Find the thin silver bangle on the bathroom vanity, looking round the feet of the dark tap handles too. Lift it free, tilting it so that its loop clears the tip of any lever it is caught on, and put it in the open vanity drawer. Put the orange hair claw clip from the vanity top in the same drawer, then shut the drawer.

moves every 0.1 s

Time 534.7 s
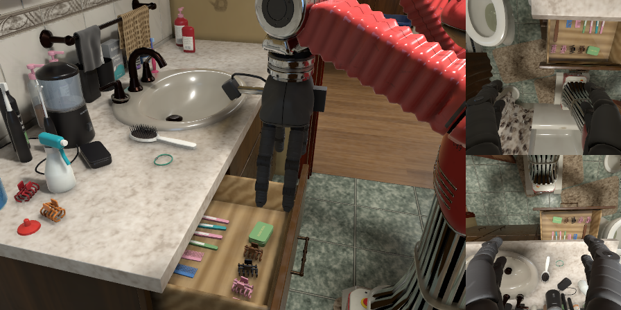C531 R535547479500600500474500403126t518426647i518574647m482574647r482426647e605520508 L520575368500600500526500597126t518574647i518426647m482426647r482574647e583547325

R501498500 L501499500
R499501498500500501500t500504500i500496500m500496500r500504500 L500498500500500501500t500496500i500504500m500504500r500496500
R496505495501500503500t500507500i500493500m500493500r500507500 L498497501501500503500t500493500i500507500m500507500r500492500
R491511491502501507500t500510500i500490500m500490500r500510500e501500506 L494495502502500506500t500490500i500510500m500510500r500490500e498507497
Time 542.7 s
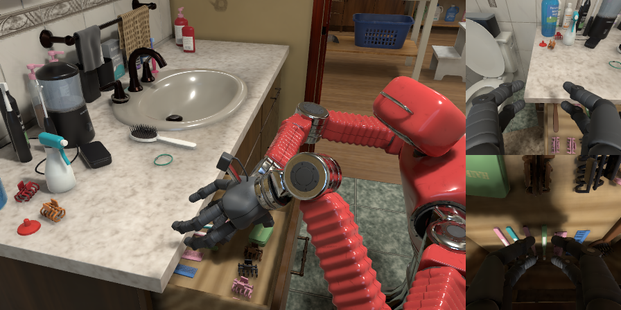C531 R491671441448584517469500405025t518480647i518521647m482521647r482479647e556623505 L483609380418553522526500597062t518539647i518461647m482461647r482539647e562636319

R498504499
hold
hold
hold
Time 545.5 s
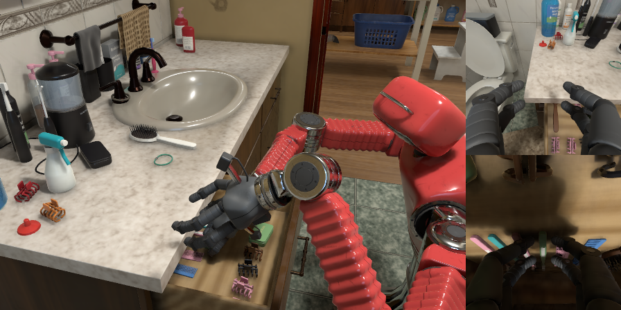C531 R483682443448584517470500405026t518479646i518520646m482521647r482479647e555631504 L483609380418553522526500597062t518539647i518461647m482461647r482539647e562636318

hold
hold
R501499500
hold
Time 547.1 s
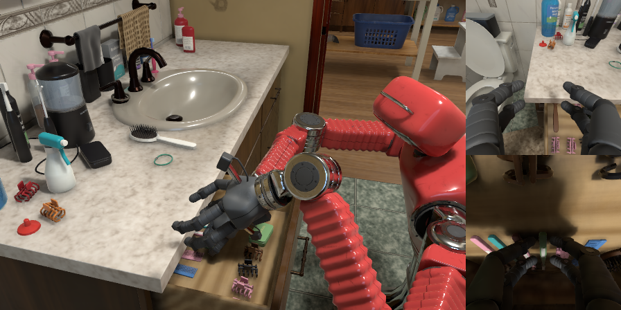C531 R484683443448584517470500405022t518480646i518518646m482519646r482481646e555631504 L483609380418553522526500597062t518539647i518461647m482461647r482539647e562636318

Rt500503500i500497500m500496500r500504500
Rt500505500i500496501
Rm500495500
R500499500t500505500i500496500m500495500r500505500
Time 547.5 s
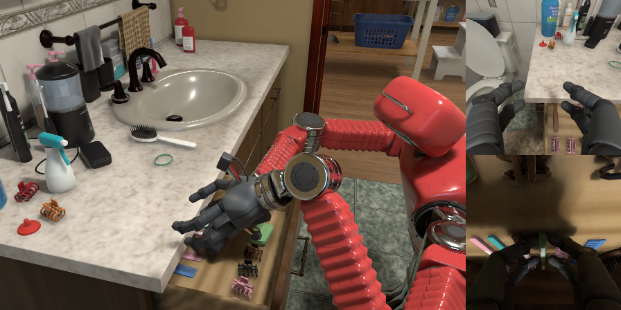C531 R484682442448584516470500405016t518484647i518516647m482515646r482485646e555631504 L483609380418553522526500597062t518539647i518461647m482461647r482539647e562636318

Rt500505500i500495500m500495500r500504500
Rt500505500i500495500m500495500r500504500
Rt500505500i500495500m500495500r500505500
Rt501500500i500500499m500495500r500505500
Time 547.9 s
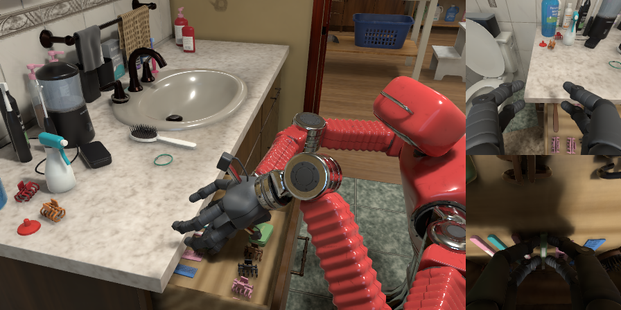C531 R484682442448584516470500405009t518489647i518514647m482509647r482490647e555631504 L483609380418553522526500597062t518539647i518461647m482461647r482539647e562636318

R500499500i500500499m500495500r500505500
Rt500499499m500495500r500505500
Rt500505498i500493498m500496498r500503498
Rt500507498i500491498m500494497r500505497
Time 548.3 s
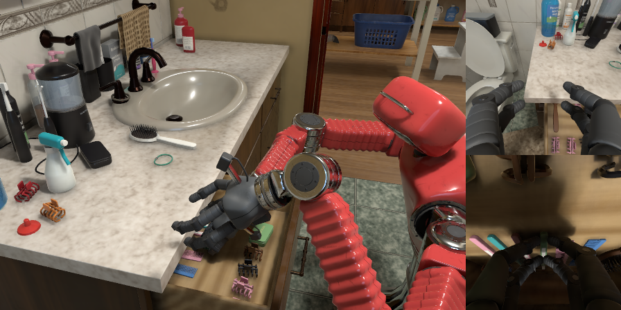C531 R483682442448584516469500405010t518489646i518514646m482506647r482493647e555631504 L483609380418553522526500597062t518539647i518461647m482461647r482539647e562636318

R501498500
hold
R501499500i500492497
Rt500505498
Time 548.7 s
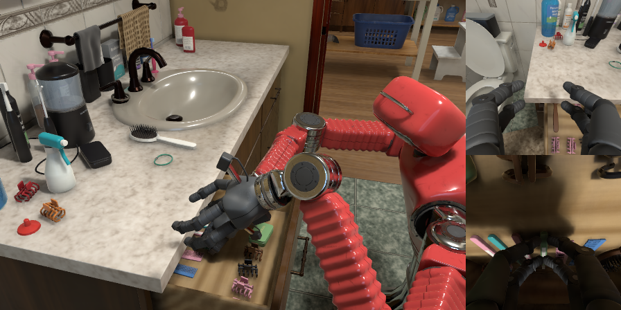C531 R484682442448584516470500405007t518490647i518513647m482506646r482493646e555631504 L483609380418553522526500597062t518539647i518461647m482461647r482539647e562636318

hold
hold
hold
hold
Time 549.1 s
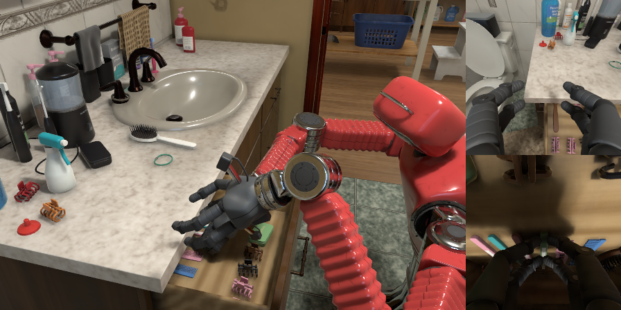C531 R484682442448584516470500405007t518490647i518513647m482506646r482493646e555631504 L483609380418553522526500597062t518539647i518461647m482461647r482539647e562636318

hold
hold
R500498500
R500497500t500504498i500493497m500497498r500504498
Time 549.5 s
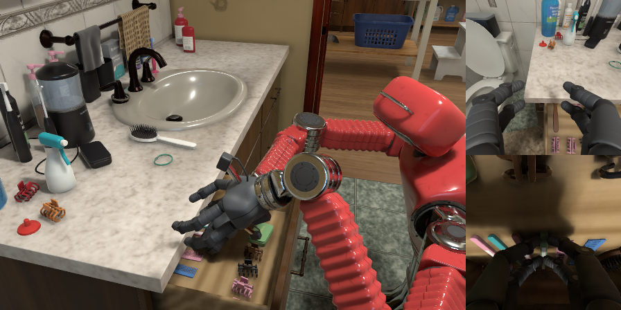C531 R484682442448584516469500405007t518490647i518513647m482506646r482493646e555631504 L483609380418553522526500597062t518539647i518461647m482461647r482539647e562636318

R500494500500500501500t500504499i500494498r500503499
R501492500
R501489500500500502500t500503499
R501487500501500502500t500502499r500504498
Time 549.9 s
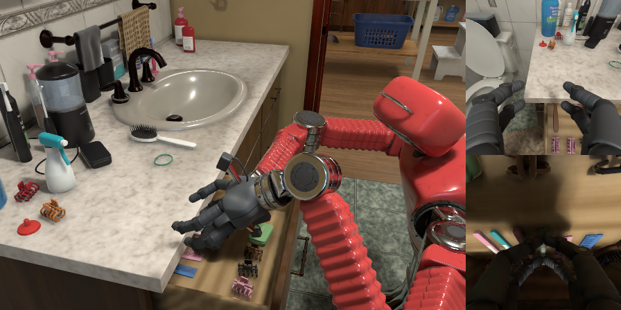C531 R483679443446583517470499405000t518494646i518508645m482506646r482493646e555630504 L483609380418553522526500597062t518539647i518461647m482461647r482539647e562636318

R502486500501500502500i500498500m500496499
R502490499501500502500i500497499m500495498r500505498
R501494500t500502499m500494498r500506498
Ri500497499
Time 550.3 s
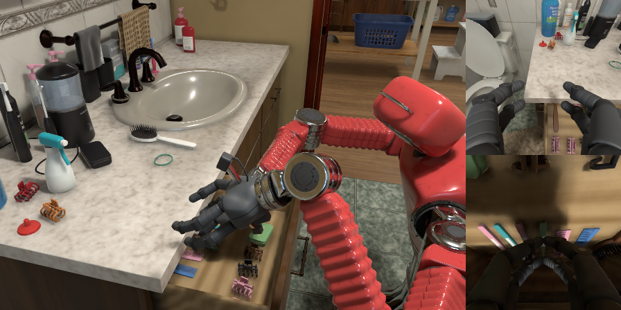C531 R484676442445582518470500405000t518494645i518508645m482506646r482493646e556628504 L483609380418553522526500597062t518539647i518461647m482461647r482539647e562636318

Ri500497499
R500499500t500500499i500499499m500497498r500503498
R500500500t500494501i500505501m500505500r500496500
R499501500500500499500t500488501i500511501m500512500r500489500
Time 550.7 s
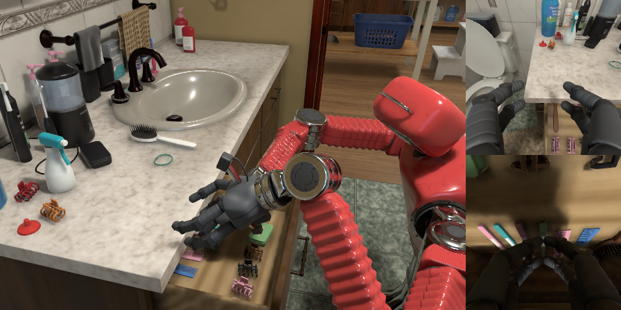C531 R484676443445582518469500405000t518492645i518508645m482507646r482493646e555628504 L483609380418553522526500597062t518539647i518461647m482461647r482539647e562636318

R498502501499500498500t500488502i500511502m500513501r500488501
R498502501499500498500t500492501i500508501
R498502501
R498502500500500499500
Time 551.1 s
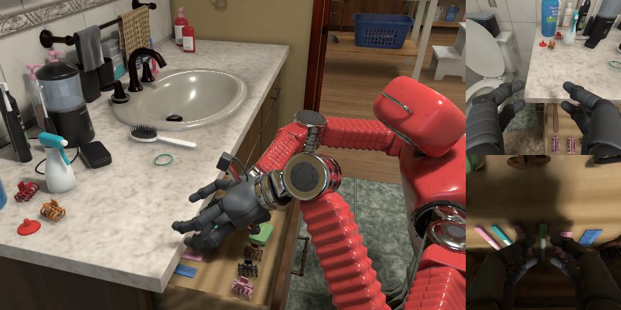C531 R483678443447583517469500405022t518481647i518519647m482519647r482482647e555629504 L483609380418553522526500597062t518539647i518461647m482461647r482539647e562636318

R499504501
R499505501500500499500
R500506500
R501506499
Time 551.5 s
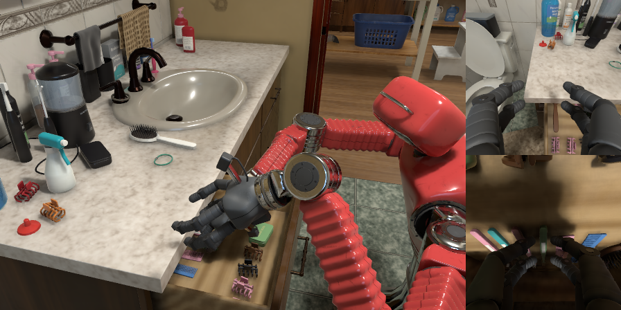C531 R482681443448584517469500405023t518480647i518519647m482519647r482481647e555631503 L483609380418553522526500597062t518539647i518461647m482461647r482539647e562636318

R501505500
hold
hold
hold
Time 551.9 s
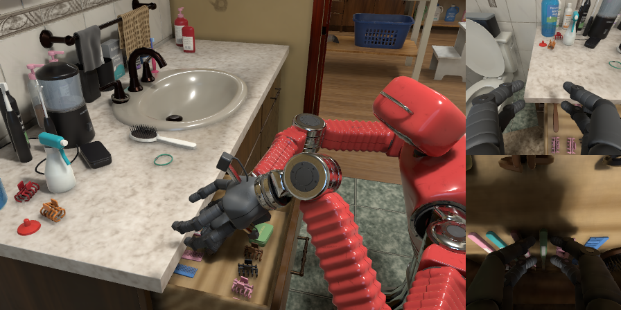C531 R482682443448584517469500405023t518480647i518519647m482519647r482481647e555632503 L483609380418553522526500597062t518539647i518461647m482461647r482539647e562636318

Rt500503500i500497500m500497500r500502500
Rt500506500i500495500m500495500r500505500
Ri500495500m500494500
Rt500506500i500495500m500494500r500505500
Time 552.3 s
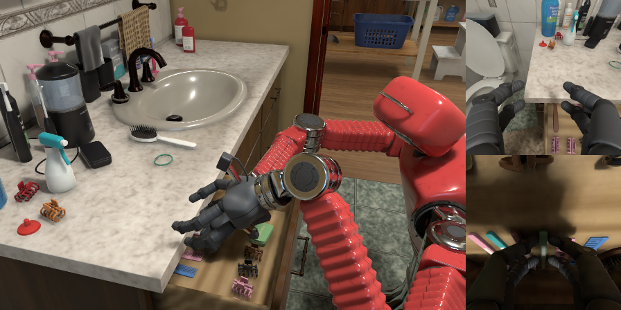C531 R482682443448584517469500405013t518486647i518515647m482515647r482485647e555631503 L483609380418553522526500597062t518539647i518461647m482461647r482539647e562636318

Rt500506500i500495500m500494500r500505500
Rt500506500i500495500m500494500r500505500
Rt500501500i500499500m500494500r500505500
Rm500494500r500505500
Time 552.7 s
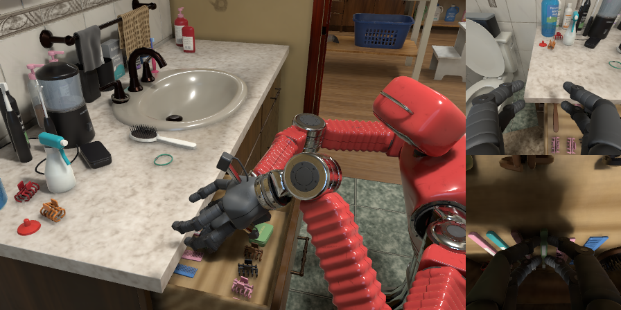C531 R482682443448584517469500405008t518489648i518513648m482509647r482490647e555631503 L483609380418553522526500597062t518539647i518461647m482461647r482539647e562636318

Rr500505500
Rt500505498i500495498m500497498r500502499
Rt500507497i500492497m500495497r500504497
Rt500506498
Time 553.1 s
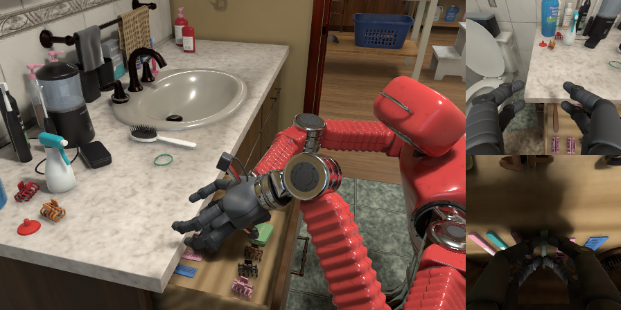C531 R482682443448584517469500405007t518490647i518513647m482505646r482493646e555631503 L483609380418553522526500597062t518539647i518461647m482461647r482539647e562636318

Rr500504498
hold
hold
R503499499
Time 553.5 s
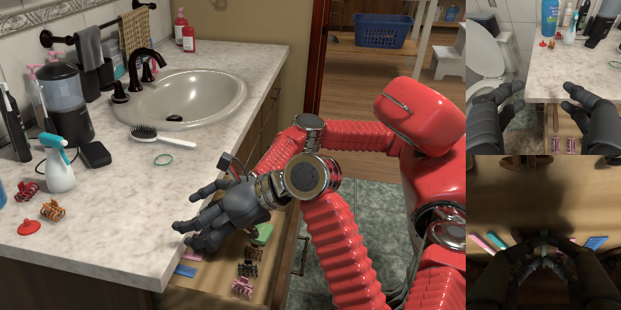C531 R482682443448584517469500405007t518490647i518513647m482505646r482492646e555631503 L483609380418553522526500597062t518539647i518461647m482461647r482539647e562636318

R505499498
R509499497499500499500
R512499496499500498500
R514500495
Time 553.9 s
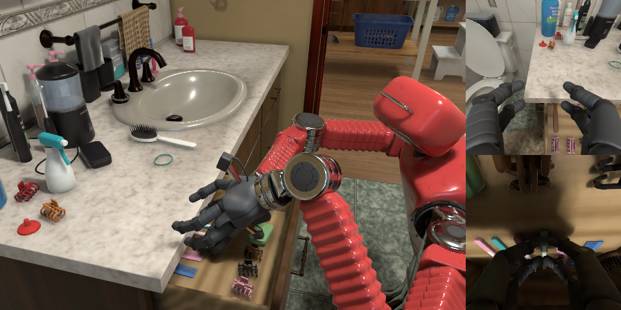C531 R486682442450585516469500405007t518490647i518513647m482505646r482492646e555631504 L483609380418553522526500597062t518539647i518461647m482461647r482539647e562636318

R515500494500500498500
R515499494499500498500
R514500495499500498500
R510500497
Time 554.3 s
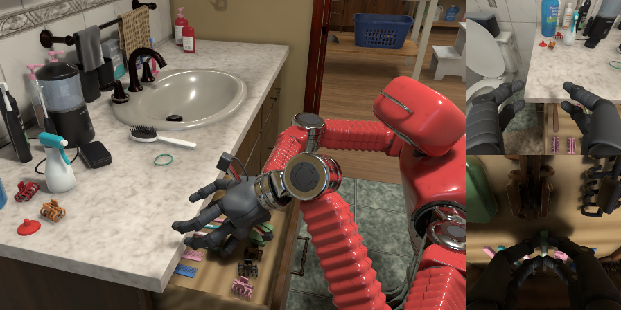C531 R492682440452586515469500405007t518490647i518513647m482505646r482492646e555632505 L483609380418553522526500597062t518539647i518461647m482461647r482539647e562636318

R507499497500500499500
hold
R502500499
hold
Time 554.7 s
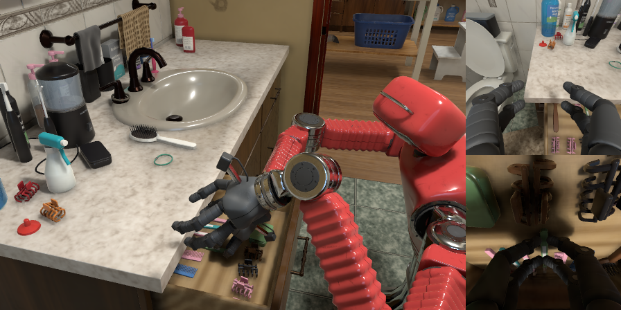C531 R493682439452587515469500405007t518490647i518513647m482505646r482492646e555632505 L483609380418553522526500597062t518539647i518461647m482461647r482539647e562636318

hold
Rt500504499i500494498m500497499r500503499
Rt500501500i500498500m500499500r500501500
Rt500499500i500501500m500501500r500499500
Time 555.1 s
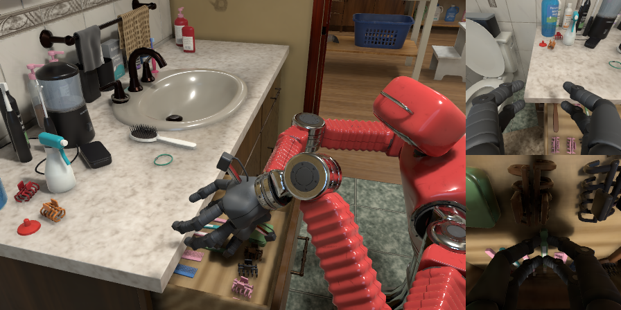C531 R493682439452587515469500405007t518490647i518513647m482506646r482492646e555632505 L483609380418553522526500597062t518539647i518461647m482461647r482539647e562636318

hold
Rt500499500i500501500m500501500r500499500
Rt500499500i500501500m500501500r500499500
Rt500497500i500503500m500503500r500497500
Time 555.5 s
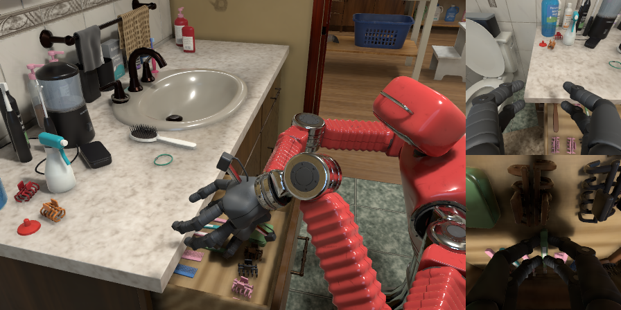C531 R493683439452587515469500405011t518488647i518515647m482507646r482491646e555632505 L483609380418553522526500597062t518539647i518461647m482461647r482539647e562636318

Rt500493499i500507500m500509500r500493500
Rt500489499i500512499m500513500r500490500
Rt501489499i500513499r500491500
Rt500496500i500511500
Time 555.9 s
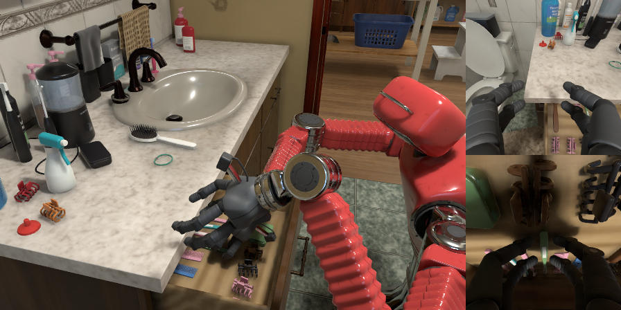C531 R493683439452587515469500405033t518477646i518525646m482519646r482481646e555632505 L483609380418553522526500597062t518539647i518461647m482461647r482539647e562636318

Rt500501500i500506500m500503500
Ri500498500
hold
hold
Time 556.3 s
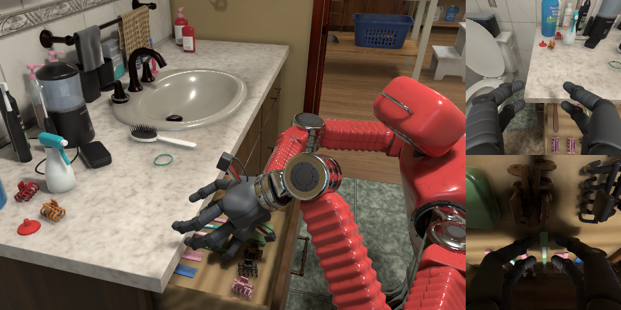C531 R493683439452587515469500405031t518479646i518526646m482520646r482480646e555632505 L483609380418553522526500597062t518539647i518461647m482461647r482539647e562636318

Ri500496500
hold
Ri500496500
Rt500502499i500498499m500496499r500503499
